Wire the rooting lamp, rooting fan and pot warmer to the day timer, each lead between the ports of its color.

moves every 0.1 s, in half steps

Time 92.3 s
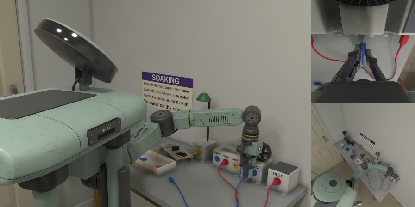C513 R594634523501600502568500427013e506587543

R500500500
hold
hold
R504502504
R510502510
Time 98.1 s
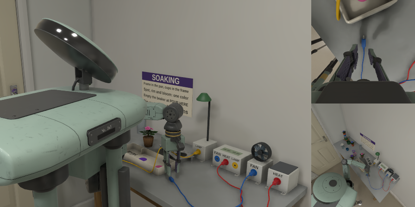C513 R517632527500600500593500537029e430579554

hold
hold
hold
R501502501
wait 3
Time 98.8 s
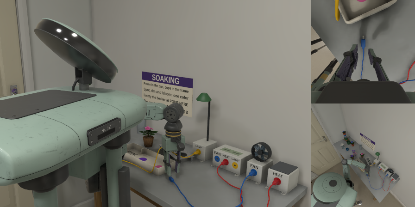C513 R517633528500600500593500537029e431579554

R500512500500498500500
R503526500
R503538500
R503538500e501508504
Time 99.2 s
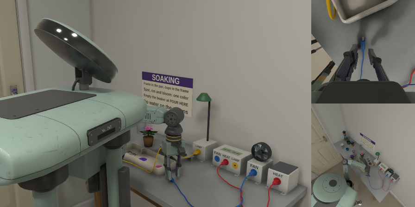C513 R518638528500600500593500538029e431581554

R501532501
R500524500
R500514500
hold
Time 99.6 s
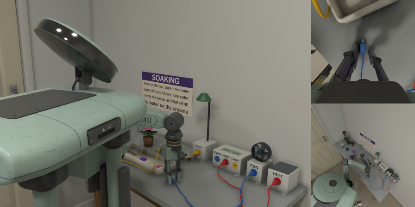C513 R518643528500600500593500538029e431582555

hold
R500500500500500500471
hold
hold
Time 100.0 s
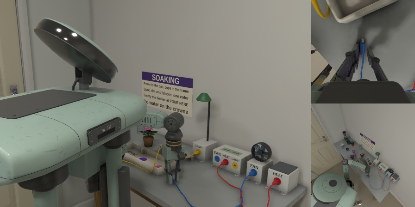C513 R518643528500600500593500538018e431582555

hold
hold
hold
R500496500
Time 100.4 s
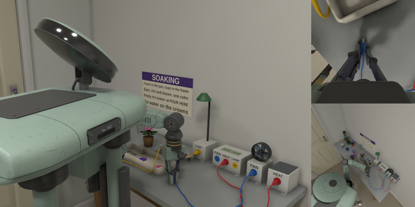C513 R518643528500600500593500537013e431582555

R500478500500504500500
R501458501500512500500
R510440507500522500500
R521438513501530501500
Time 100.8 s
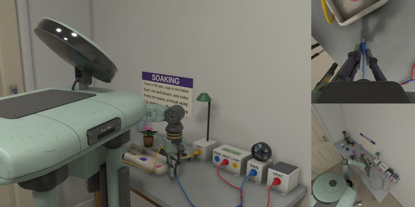C513 R519633529500600500596500527013e432580554

R533456521501536501500
R546478528501538501500
R551494534500538500500
R554500534500540500500
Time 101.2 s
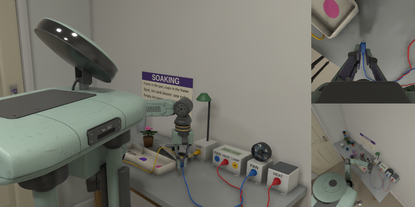C513 R528629535500600500600500501013e441581557

R554502534501540499500
R554502534501538499500
R554504534501538499500
R551504534501538499500
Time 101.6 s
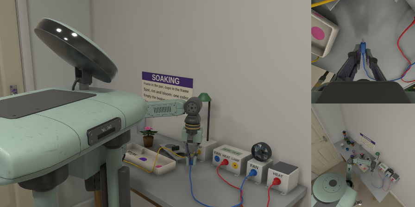C513 R539629541500600500596500473013e451585559

R553502535503538500500
R554502534501538499500
R556502535501538499500
R554502534501538499500
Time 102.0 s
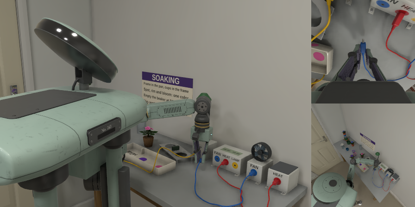C513 R551630549500600500585500448013e461587559

R553504535501538499500
R551510534501536499500
R544518532501530499500
R533524526501522499500
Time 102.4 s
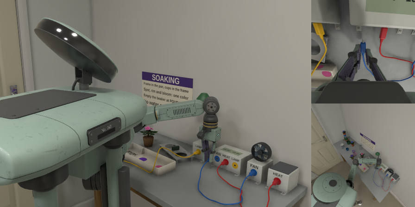C513 R560632556501600501571500430013e471590559

R518516516
R508506506501504499500
R501500501
hold
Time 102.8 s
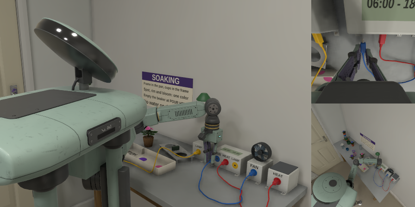C513 R562634557501600501568500427013e473591559

hold
R506502506
R512502510
R514502512
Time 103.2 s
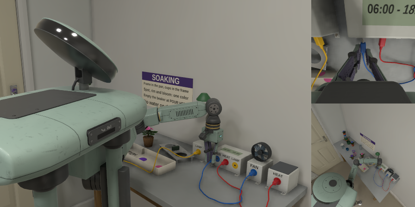C513 R564634558501600501569500427013e474591559

R512500510
R510500507
R510500507
R510500510501500499500
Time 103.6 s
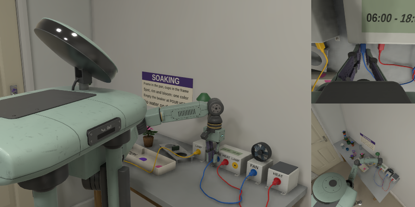C513 R565634560501600501569500427013e476591558

R515500513503500497500
R518500516
R519500517504500493500
R519500517
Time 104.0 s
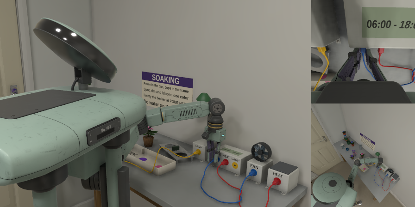C513 R567635561501600501568500427013e478591558

R518500516
hold
hold
R508500506506500494500
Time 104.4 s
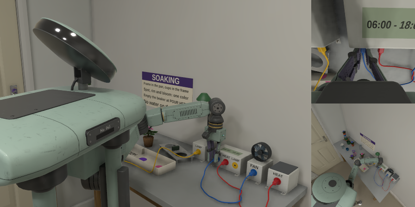C513 R567635561500600500569500427013e478592557

R500500500503500497500
R499500499
hold
hold
hold
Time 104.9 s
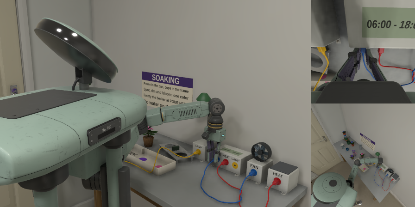C513 R567635561501600501569500427013e477591558

hold
R499500499
hold
hold
R497498497500500500516
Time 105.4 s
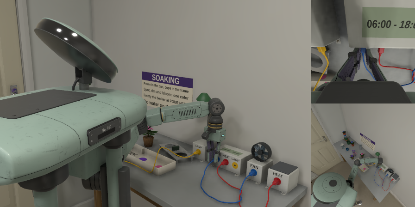C513 R566635561501600502569500427013e477591558

hold
R499500499
hold
hold
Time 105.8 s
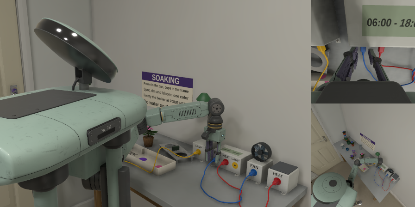C513 R566635561501600502569500427029e477591558

hold
R497488497
R489470491499500501500
R474450484499492501500
R454434480499480501500
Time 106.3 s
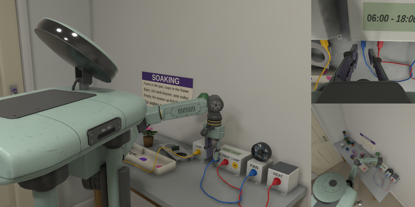C513 R564629559501600501570500429029e475588558

R438434484500470500500
R432446493500464500500
R425460502500462500500
R420470515499460501500
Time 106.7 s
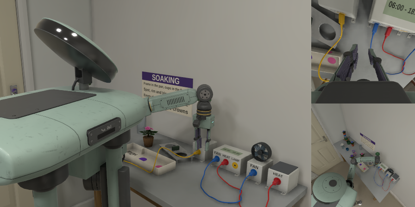C513 R550618557501600502585500447029e463582558

R414480526499460501500
R416486530497460500500
R413490533500460500500
R413488533500460500500
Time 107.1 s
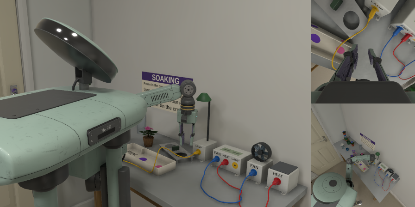C513 R533614563501600501596499474029e446580557

R414490532499462501500
R413494530499462501500
R413500527499462501500
R413508525499460501500
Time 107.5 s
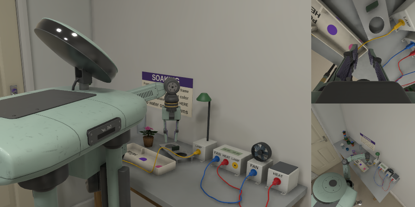C513 R515613569501600501600499501029e430580554

R412514520499460501500
R413520516499462501500
R412524515500462500500
R412526515500460500500e423492454
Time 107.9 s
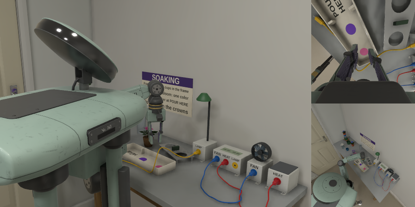C513 R496617573500600501596499529029e413582548

R413526516499460501500e428476444
R412524515499462501500e436484447
R412526515500462500500
R412528515500462500500
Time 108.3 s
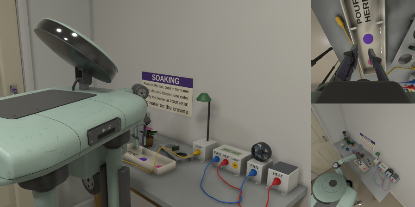C513 R478622576500600500584500554029e399580537

R413528513499462501500
R416528513499462501500
R425530514500466500500
R440530510500474500500
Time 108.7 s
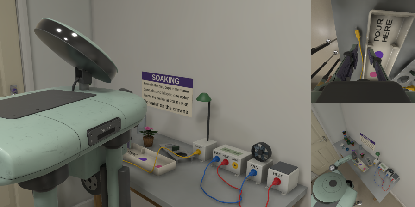C513 R461628579500600500567500574029e388584528

R460524505500482500500
R482512504
hold
R500500500
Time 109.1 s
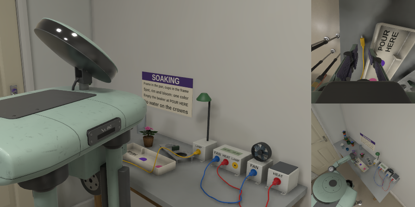C513 R456631580501600500561500580029e385586525

hold
hold
hold
R500506500500496500494
R497516500500490500500
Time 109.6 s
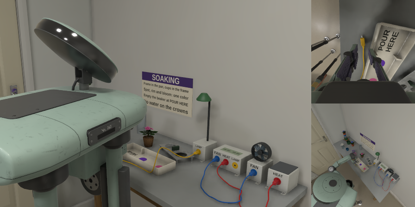C513 R456631579500600500560500580029e385586525

R496526498500484500500
R497530497500484500500
R497534497500488500500
R499536499500492500500
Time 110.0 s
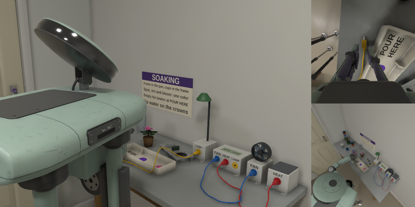C513 R455638579500600500552500586023e384588524

R500532500
R500522500
R500512500
hold
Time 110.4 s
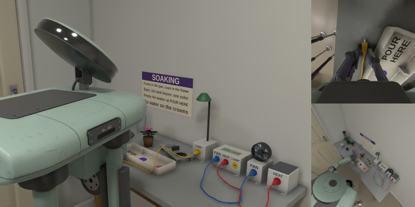C513 R455643579500600500550500587023e384590524

hold
R500500500500500500477
hold
hold
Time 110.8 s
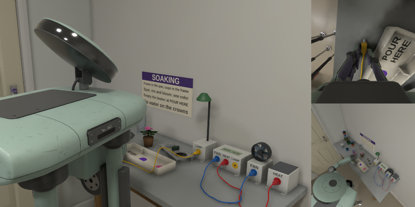C513 R455643579500600500550500587015e383590524

hold
hold
hold
R500496500
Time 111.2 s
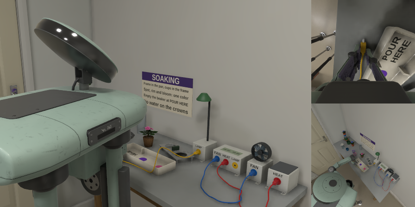C513 R455643579500600500550500587013e383590524

R500478500500504500500
R501454499500508500500
R507426496501514501500
R513406490500522500500
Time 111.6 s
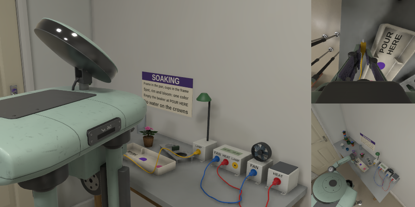C513 R456631579500600501556500583013e385586524

R527402477500526500500
R543408461500530500500
R559420452503532500500
R566430448507534496500
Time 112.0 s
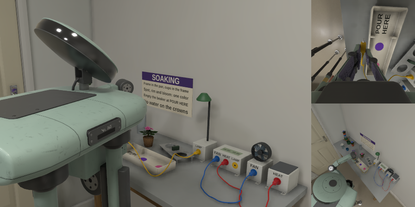C513 R466613571501600502573498568013e389578526

R571438444512534492500e518474505
R572444442513532488500e514480503
R578454440512534486500e520484512
R582464438509534489500
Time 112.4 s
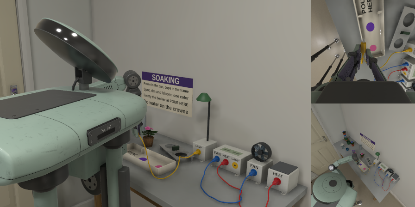C513 R481602558510599510587486548013e393573527

R589476434506534492500
R592486434502534493500
R592494434499534496500
R591496436499534499500
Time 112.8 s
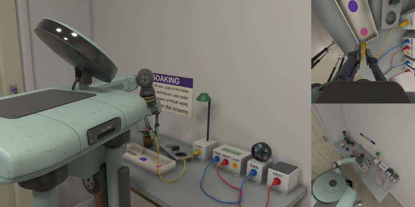C513 R500599545515598509595483526013e403570535

R594496433499534499500e586500559
R595496435500534497500e592504559
R594498436499534496500e595500548
R594498436499534499500e608508549
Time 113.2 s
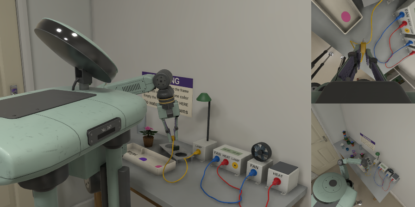C513 R519598531518598504598482502013e422568545

R595504443499534501500e616510544
R597516454501536504500
R600528469503536509500
R598540484502536514500
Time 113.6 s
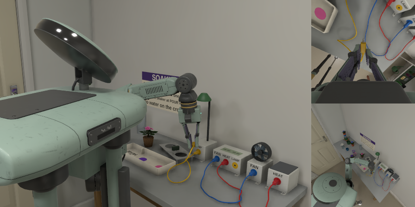C513 R540602522513599501596487477013e447568552

R595550501502534517500
R592556509502532517500
R590558516504532513500
R590562522504534507500
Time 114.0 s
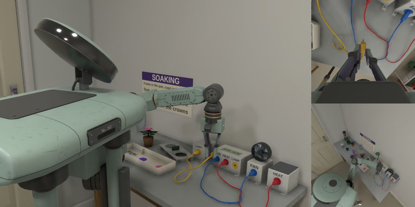C513 R559614524501600501589499454013e472571552

R585566535503536503500
R577568549503534500500
R559562557501530499500
R548558556500528497500e524528502
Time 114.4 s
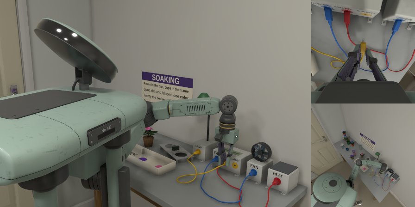C513 R573627533500600501576500435013e485580552

R536550549500522497500e517518500
R527540537501516499500
R515524522501508499500
R507510510
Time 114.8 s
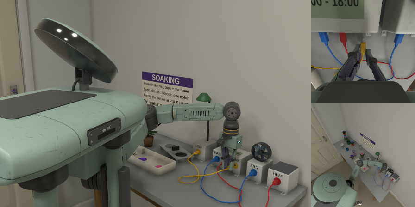C513 R578634539501600501569500427013e489584552

R500502503
R499500501500500500500
hold
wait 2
R504502504
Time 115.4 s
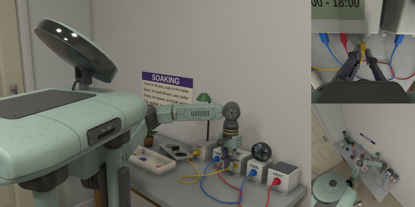C513 R578634539501600501569500427013e489584552

R508504509500498500500
R511504512
R511500512
R510500510
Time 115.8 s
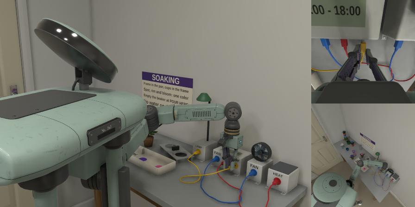C513 R580634541501600501569500428013e490585551

R508500509
R510500510501500499500
R512500510
R517500515503500497500
